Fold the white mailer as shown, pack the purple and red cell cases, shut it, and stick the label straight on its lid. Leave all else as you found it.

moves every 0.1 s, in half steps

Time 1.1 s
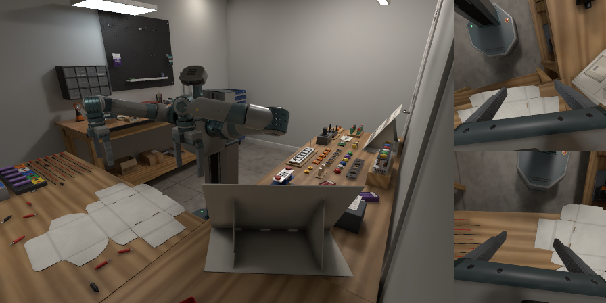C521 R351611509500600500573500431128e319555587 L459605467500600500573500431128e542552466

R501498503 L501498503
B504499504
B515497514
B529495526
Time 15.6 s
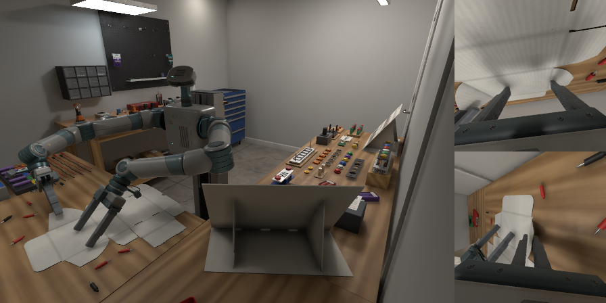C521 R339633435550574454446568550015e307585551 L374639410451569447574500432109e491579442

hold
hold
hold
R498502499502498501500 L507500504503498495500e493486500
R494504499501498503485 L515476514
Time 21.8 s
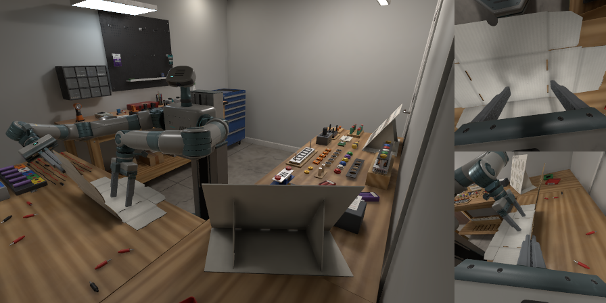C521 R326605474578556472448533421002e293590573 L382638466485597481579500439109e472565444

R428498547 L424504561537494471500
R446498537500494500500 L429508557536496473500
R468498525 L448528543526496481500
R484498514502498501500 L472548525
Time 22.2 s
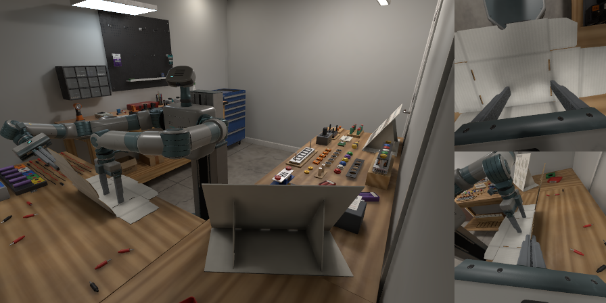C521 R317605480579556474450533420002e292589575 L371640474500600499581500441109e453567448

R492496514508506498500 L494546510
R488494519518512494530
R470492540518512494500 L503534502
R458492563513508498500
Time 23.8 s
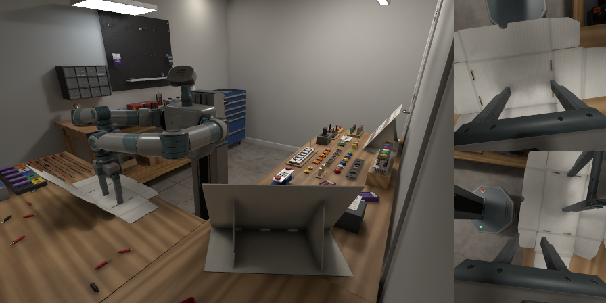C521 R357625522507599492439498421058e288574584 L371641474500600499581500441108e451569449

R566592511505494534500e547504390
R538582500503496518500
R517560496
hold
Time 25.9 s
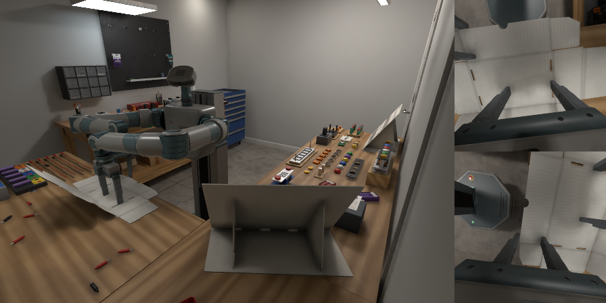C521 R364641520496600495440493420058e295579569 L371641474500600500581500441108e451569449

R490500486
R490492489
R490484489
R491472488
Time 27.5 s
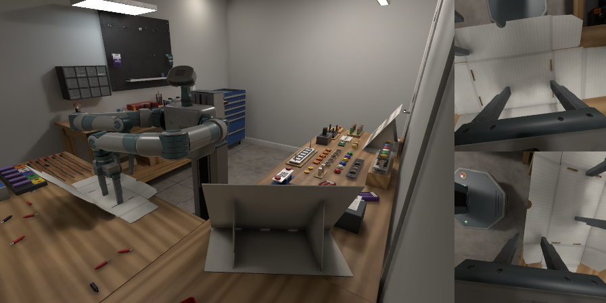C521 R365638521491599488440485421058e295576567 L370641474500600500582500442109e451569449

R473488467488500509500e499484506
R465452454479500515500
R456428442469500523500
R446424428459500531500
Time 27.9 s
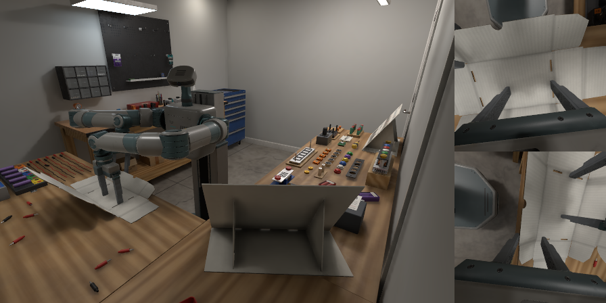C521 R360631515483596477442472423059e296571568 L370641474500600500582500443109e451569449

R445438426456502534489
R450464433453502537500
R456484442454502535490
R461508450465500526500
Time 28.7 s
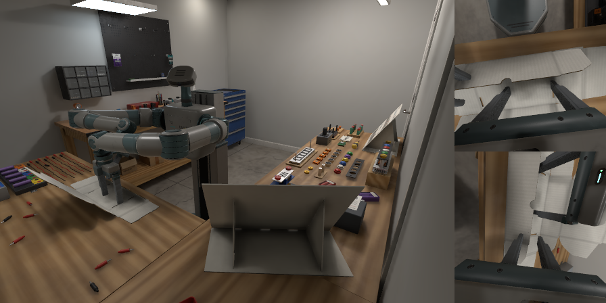C521 R349628500464579451452439437039e296571567 L370641474500600500582500443109e451569449

R525454539521498482500
R522438556511488467500
R506438563495478455500
R490452569477470446500e415580713
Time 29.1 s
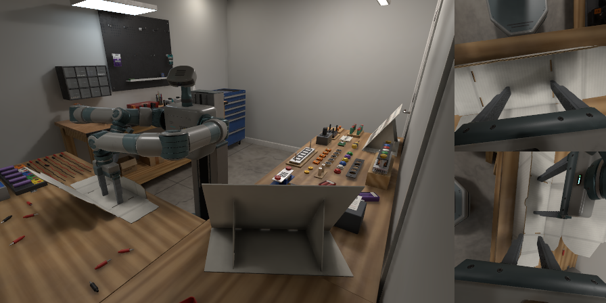C521 R351619508481586453447451431039e292567577 L370641474500600500582500443109e450569449

R480466574469468443500e422630743
R479476579466466441497e449642763 Le499516497
R481490580465466443497e480624778
R484502582465466443500e511584785
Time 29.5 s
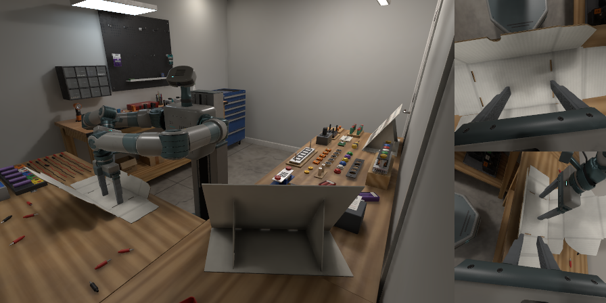C521 R348616521518577439445456429036e282587615 L370641474500600500582500443109e451569449

R489514582465466443497e536548779
R494530586466470448500
R500548587471476456496
R506562577479486470500
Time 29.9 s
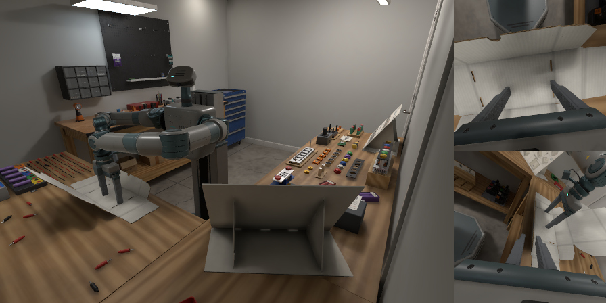C521 R348622535547557433445459427029e289592656 L370641474500600499582500443109e451569449

R516568562489494484497
R516552538
R513532520
hold
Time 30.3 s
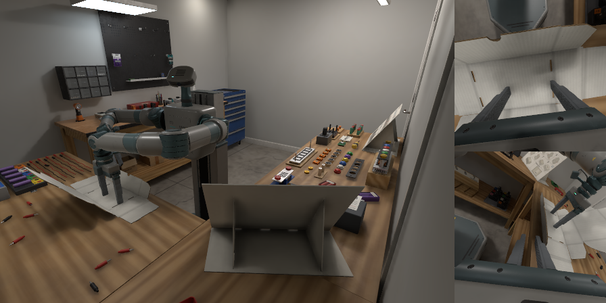C521 R350630541551552431444459428026e294590669 L370641474500600500582500443109e451569449

hold
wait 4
R502500497
hold
hold
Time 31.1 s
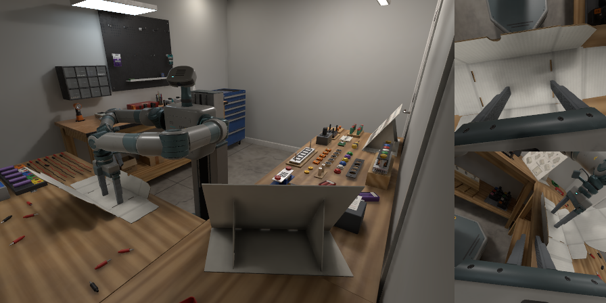C521 R350630541551552432444459427026e294590669 L370641474500600500582500443109e451569449

hold
R506500468500496500500
R511502441500494500488
R518510429500494500500
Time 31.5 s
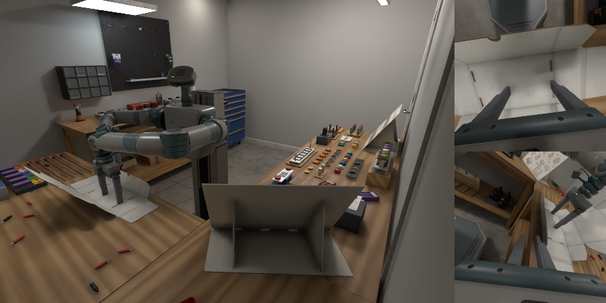C521 R351630538552552432446459427015e292593664 L370641474500600499582500443109e451569449

R522520438503496499500
R506524457511498493500
R490520470521500485540
R484508476530500479540
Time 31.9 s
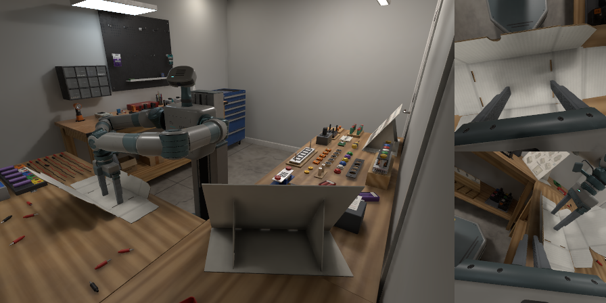C521 R352634530555554436446465424014e288600653 L370641474500600500582500443109e451569449

R491496476531500477540
R503490462525500483540
R509492447515500491536
R516494437e487516419
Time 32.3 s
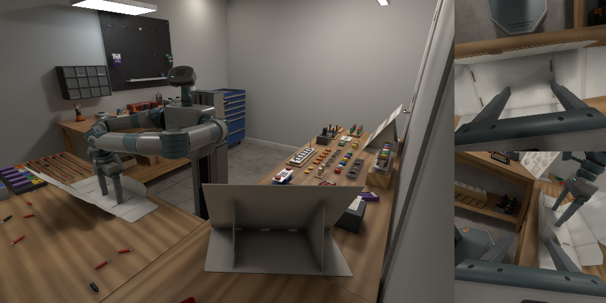C521 R351633524561556444443482420089e286603643 L370641474500600500582500443109e451569449

R520498437e490514425
R521500440
R520500442500500500481
R517498447
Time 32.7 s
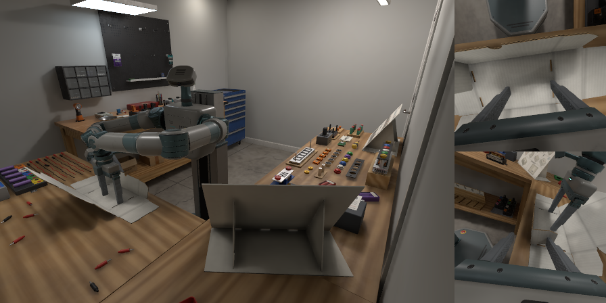C521 R354633515561557445443483420072e285605631 L370641474500600500582500443109e451568449

R516498451500500500474
R520500461
R524504465498502499488
R531506472
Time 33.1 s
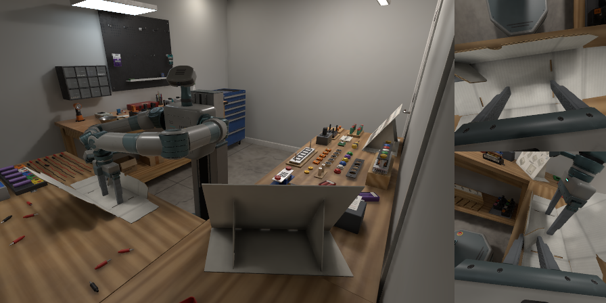C521 R357633508561557445443483420034e285607623 L370641474500600500582500443109e451568449

R534506479500500500490
R530504490
R521502497499500502490
hold
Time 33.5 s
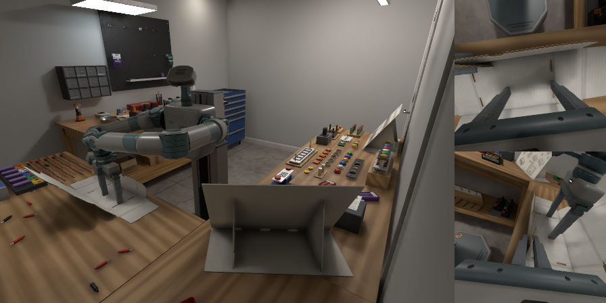C521 R361634506561557445443483420015e285608619 L370641474500600500582500443109e451568449

R504498498
R491492492
R474482489500500500531
R450460497
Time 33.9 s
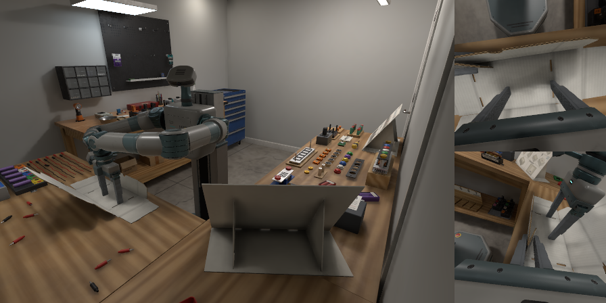C521 R361633506561557444443483420033e285608619 L370641474500600500582500443109e451568449

R429444515501500498538
R414442532509500494500
R405446540516500489500
R386456535525500483500
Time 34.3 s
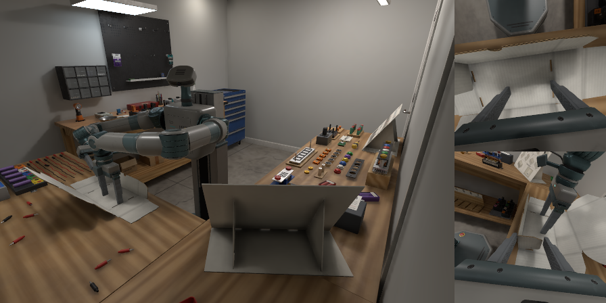C521 R348625509562557446442487419071e284604625 L370641474500600500582500443109e451568449

R368466524530500479500e495474504
R355482495534500476500
R354496466535500474484
R369512435535500474500
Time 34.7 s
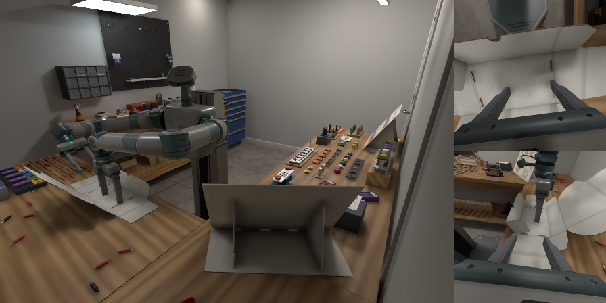C521 R329621511568557455442505419071e283601622 L370641474500600499582500443109e451569449

R387524413534500476474
R410532402533500478500
R432536397530500481500
R450536396527500484485
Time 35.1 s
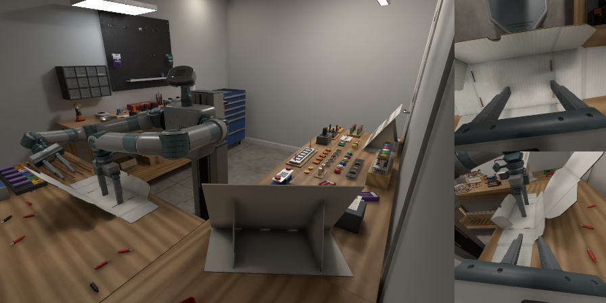C521 R310624497577554466445530422040e285601598 L370641474500600500582500443109e451569449

R464536395521500489500
R476534395516502493489
R488526422
R497518451
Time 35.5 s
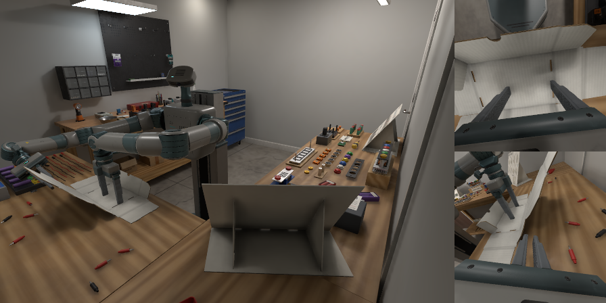C521 R304629481581551471448541425014e294599573 L370641474500600500582500443109e451568449

hold
R501504494
hold
hold
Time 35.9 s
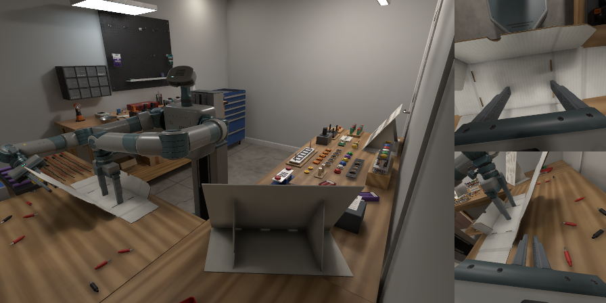C521 R304630479580552471447541426014e295599570 L370641474500600500582500443109e451568449

R526510495
R551520490500498500500
R565528486
R561530486497498501500
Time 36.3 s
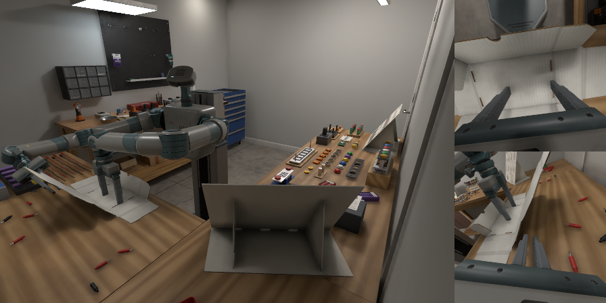C521 R310633477580553472447541425014e295601572 L370641474500600500582500443109e451568449

R540522499489500507500
R522512514479500515540e475516562
R513496517470502521540
R517484515467500522540
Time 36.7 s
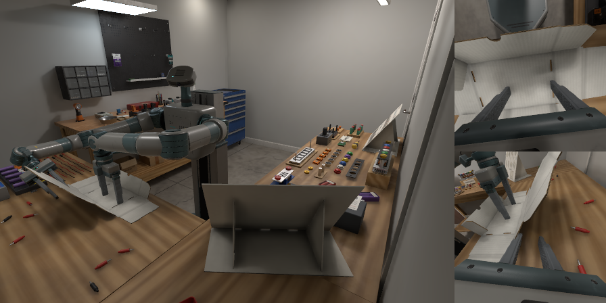C521 R315635478577555467445530422054e292604580 L370641474500600500582500443109e451568449

R536478511475500517533
R553480509485500509521
R565484505
R568488500
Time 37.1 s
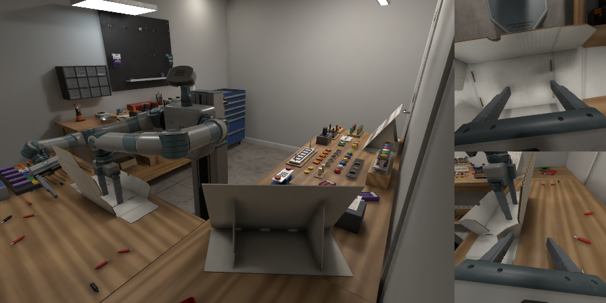C521 R321632480572557461443517420090e289605589 L370641474500600500582500443109e451568449

R567492499
R563496501501498498481
R560504509
R560510514500500500471
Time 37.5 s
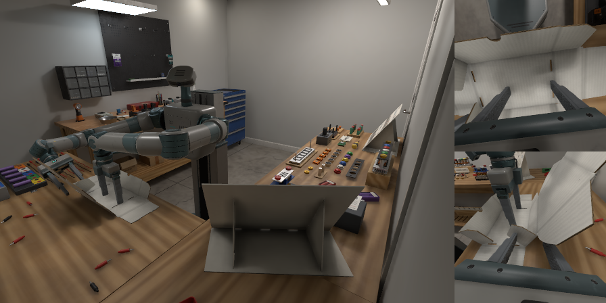C521 R331631480573557461443517419070e288606590 L370641474500600500582500443109e451568449

R553512509
R548512499500500500489
R538508484
R531506472500500500488
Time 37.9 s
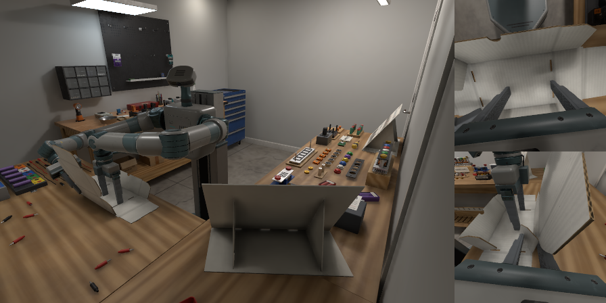C521 R338633481572557461443517420035e289608591 L370641474500600500582500443109e451568449

R519504474
R508502479500500500491
hold
R502500497
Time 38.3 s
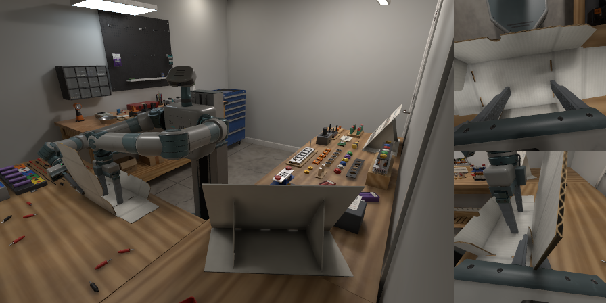C521 R341634477572557461443517420015e290608588 L370641474500600500582500443109e451568449

R504492509
R502482527500500500532
R483462546
R456444562502500501540
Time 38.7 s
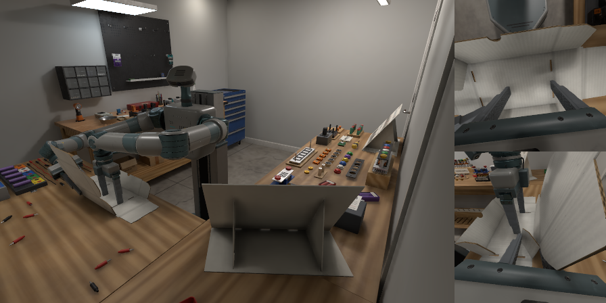C521 R341632479573556460443517420044e289608591 L370641474500600500582500442109e451568449

R412448573502500501525e476462565
R386458577498500499500
R410462576490500494500
R466458566479502485500
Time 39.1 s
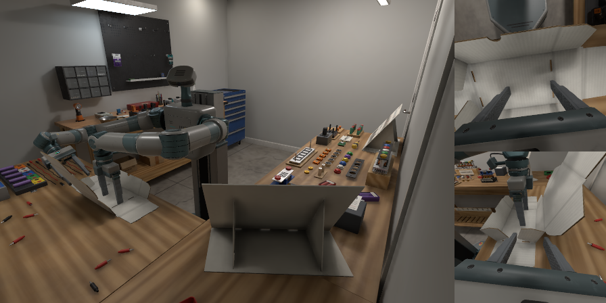C521 R326624492573555460443517420072e285603602 L370641474500600500582500442109e451568449

R533452546467504477500
R573452522461504471528
R588462491461504471500
R582478466466504474525
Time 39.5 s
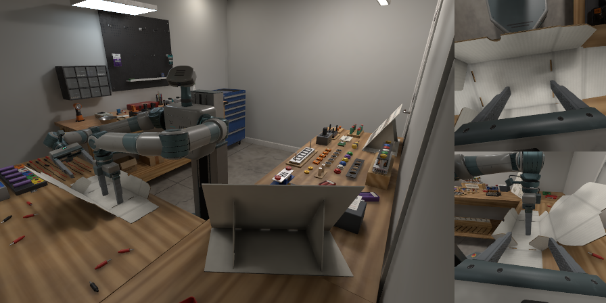C521 R333617497578537449443509418100e285609614 L370641474500600500582500442109e451569449

R566494454
R549502455489502491503
R531502470
R518502483498500499500
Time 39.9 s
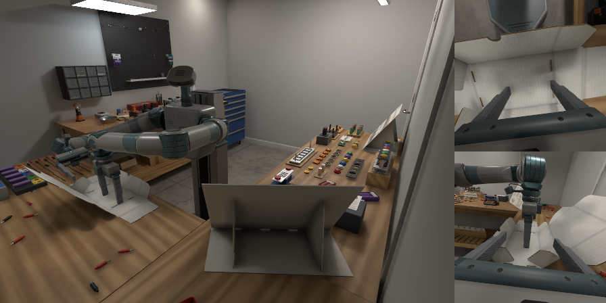C521 R342616491579526445442505419128e287616611 L370641474500600500582500442109e451568449

hold
hold
hold
Re498494499
Re493478500
